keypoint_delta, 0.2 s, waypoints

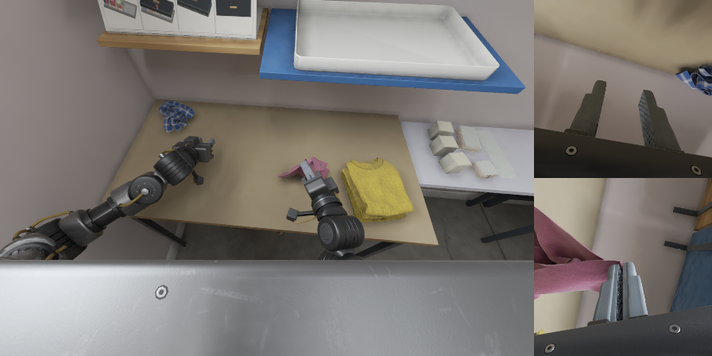R 108 484 315, -24 21 95, -43 -90 9, 3. L -215 557 469, 15 50 85, -99 7 13, 36. Base. Head 0 60. Camera 1443, 0 87 50, 100 0 0

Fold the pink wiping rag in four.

R499490500504504500500496501 L500500500500500499500501499 B500500500 E500499
